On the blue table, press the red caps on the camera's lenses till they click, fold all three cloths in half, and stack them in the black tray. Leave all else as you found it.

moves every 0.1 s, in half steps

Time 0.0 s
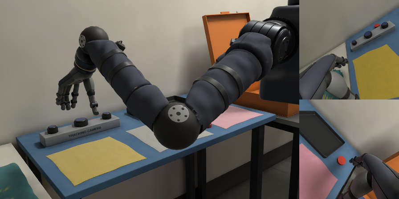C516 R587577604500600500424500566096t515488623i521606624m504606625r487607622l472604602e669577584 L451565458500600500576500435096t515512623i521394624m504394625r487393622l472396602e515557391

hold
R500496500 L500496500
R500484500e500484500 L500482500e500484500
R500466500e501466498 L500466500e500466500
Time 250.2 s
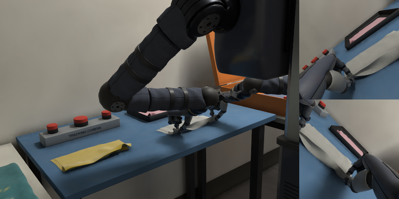C516 R566609549482596524429471564000t515539623i516554625m506545563r490543556l478542551e672569514 L525609519483596523562529427000t515461623i516446624m507455563r490457556l478458551e476557459

Rt500499499i500501499m500499504r500499504l500499503 Lt500501500i500499500m500501504r500501503l501501503
Rt500492501i499508501m500497508r500496507l501498507 Lt500508501i499492501m500501506r500502508l501502504
Rt499491501i498509501m500499509r500498507l501499504 Lt500509501i499491501m499501508r500502507l501502507
Ri499508501r500499505 L501500498t500508501
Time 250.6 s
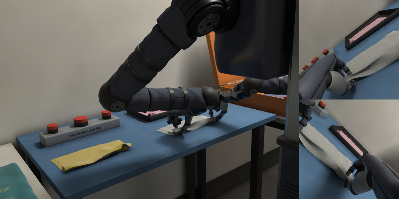C516 R566609549482596524429471564005t515532624i516562625m507543572r490540563l479540557e672569514 L525609519483596523562529427006t515468624i516438625m506456571r490459564l479461557e476557459

Ri499503500r500501503l500500502 Lt500503500m500501504r500501503l500501504
Rt500499500m500500502r500500502 Li500499500m500500502
Rt500496500i499503500 Lt500503500i500497500
R501496498t500491500i500509500l500500501 L501496498t500509500i500491500m500500501
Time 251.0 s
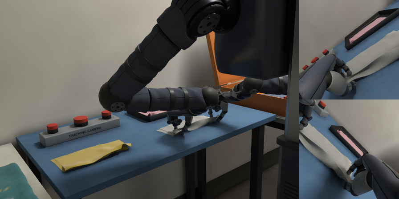C516 R566609549482596524429471564010t515528624i515565625m507543575r490540566l478540558e672569514 L525609519483596523562529427011t515471624i516435625m506456574r490460566l479461560e476557459

R502494497t500496500i500504500 L502494497t500504500i500496500
R506494494t500491500i500510500 L504492493t500510500i499490500
R507492493t501492500i500508500 L505492492t500508500i499492500
Rl501499501
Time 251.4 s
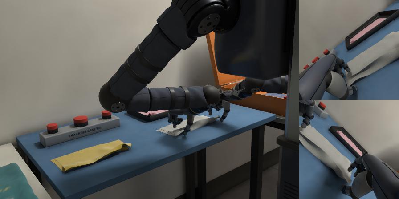C516 R567607548482595524429471564026t515518624i515576625m507543575r490540566l478540559e673568513 L526607518483596523562529427027t515482624i515424626m506456575r490460566l479461560e476557458

hold
Rt500499500
hold
R499498497498500499500 L503498499
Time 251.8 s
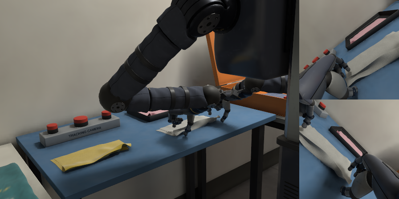C516 R567607548483596524429471564029t515516624i515577625m507543575r490540566l479539560e673568513 L526607518483596523562529427029t515483624i515423625m506456575r490460566l479461560e476558458

R505486492497500498500 L506484494497500498500
R508470488495500497500 L508470488493500496500
R504460493493500493500 L504460493493500496500e492488509
R497454505493500493500 L498454503492500495500e489482514
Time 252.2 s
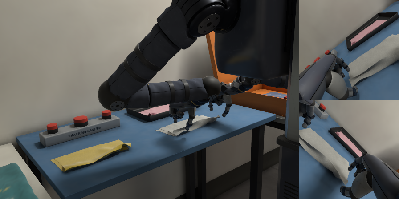C516 R568600546486597519428476565029t515516624i515577625m507543575r490540566l479539560e673568515 L527600516486597519563524426029t515483624i515423625m506456575r490460566l479461560e475556459

R485450524490500493500 L483450522488500492500e480474516
R473450538487500491500t500505500i500496500 L471450538487500491500t500495500i500505500e476466515
R467470543484500487500i500495500 L469472544486500489500t500494500e478468512
R467496540483500486500t500505500i500495500 L470496543484500487500i500506500
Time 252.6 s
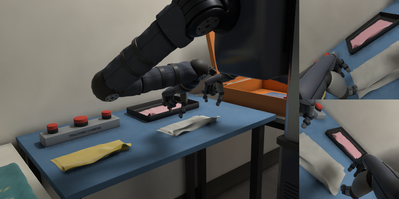C516 R562593554494599509427489567023t515520624i515573625m507543575r490540566l479539560e662571526 L522593524493599509565511424023t515479624i515427626m506456574r490460566l479461560e470550462

R475508531485500490500t500504500i500495500 L477508533485500490500t500496500i500505500
R484508521490500493500t500504499i500496499m500500499 L485508524490500493500t501490498i502511498m500500499r500500499l500500499
R493504510495500497500t501519495i502482495m500500497r500500498l500501498 L495506511t500498500i500502500m499500500r500499500l501500500
R498502503t500504499i501495499m500501500r500500499l500500499 L498502503t500492498i501510498m500500499r500500499l500500499
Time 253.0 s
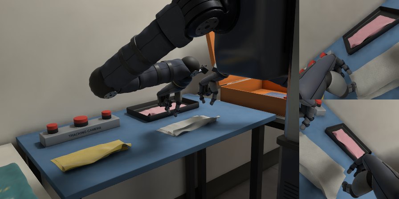C516 R559594558498600503427497568005t516532622i516561623m507543573r490540565l479539559e654573532 L519594528497600503565504424013t516473624i516433625m506457574r490460566l479461559e469548463

Rt501514497i502486497m500500498r500501498l500501498 L500500500501500498500t499503501i499496501m500500501r500500501l501500500
Rt499491503i498509503m500500502r500500501l500500501
Rt499492502 L501500498500500500500t500505501i499494501
hold
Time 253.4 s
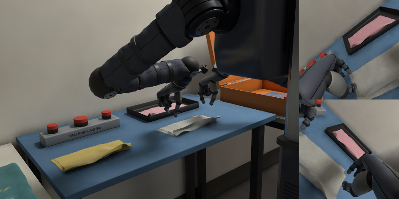C516 R559594558498600503427497568013t515527624i515567625m507543574r490540566l479539559e654573532 L519594528498600503565503424016t515475624i515431625m506456575r490460566l479461559e469548463

hold
R500502500497498498500t500505499i500497499 L500502500497504498500t500495499i500504499m500500499
R501506503492496495500t501517496i502485496m500500498r500500498l500500499 L499506502493510493500t501481495i502518495m500500497r500500498l500499499
R500512504488494492500t501504499i501496499m500500499r500501500l501500500 L496512502490514489500t500497500i500503500m500500499r500500499l500499500
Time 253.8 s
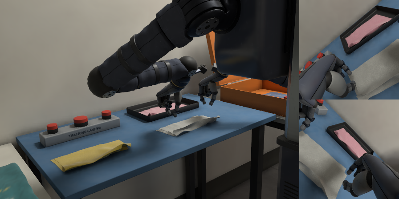C516 R559595558501600498425501566002t515535622i516560623m507543574r490540565l478539559e654573533 L519595528501600499561498421001t515465622i516441623m506456573r490460565l479461559e468547462

R500516504485492490500t502515496i503485496m500500498r500500498l500500499 L496514502487518487500t501485495i502515495m500500499r500500498l500500499
R501516506482490488500t500494502i499505502m499500501r500500501l500500501 L498516503483522486500t500507503i499494503m500500502r500500501l500500501
R501516506480490487500t500505499i500494499m500500499r500500499l500500499 L499518502484524485500t501494499i501506498m500500499r500499500l500500499e484476495
R501518506483492489500t499490503i498509503m500500501r500500501l500500501 L498518503485520486500t499509503i498491503m500500501r500500501l500500501
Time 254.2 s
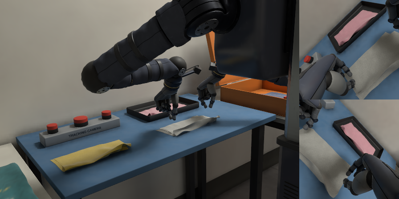C516 R560599558510598485421517560000t516536622i516557623m506543573r490540565l479539559e650571538 L519599528511598486546483413000t516464623i516443623m506456573r490459565l479461559e465543460

R501520503488492492500t499494502r500500501 L498518503489514488500i499494501
R500522500492494495500 L500520500494508494500
R500522500 L501522498497506498500
R500526500 L500526500
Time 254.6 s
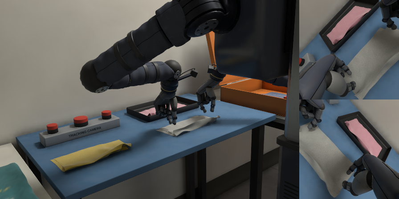C516 R560604559514597481420523556009t515530624i515564625m507543574r490540566l478539560e649571539 L519604528514597480540476411009t515470624i515436625m506456574r490460566l479461560e464542459

R502530501 L500530500
R500528500500500500500 L501528498
R500526500 L500524500
R500516500 L500514500
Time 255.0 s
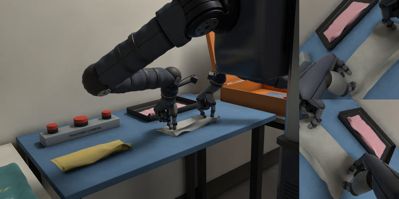C516 R560610559514597481420523556008t515529625i515563625m507543574r490540566l478539560e650572537 L519609528514597481540477411009t515471624i515437625m506456574r490460566l479461560e465545458

hold
L501504498
Ri499502500
L498504499
R495504504i499503501 L494504506i499497501
R489502510 L486504515
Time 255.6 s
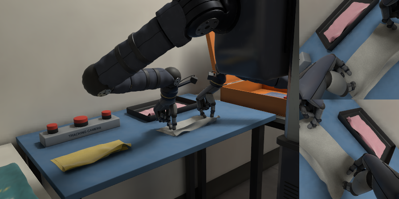C516 R560610559514597481420522556008t515529625i515561625m507543574r490540566l478539560e649572537 L519609529514597481540477411008t515471624i516439624m506456574r490460566l479461560e465545458

R484502511i499505501 L477502521i499495502
R482502512i499506501 L476502523i499493502
R482502512i499507501 L478504519i499493502
R485502509i499508501 L480504516i498491502
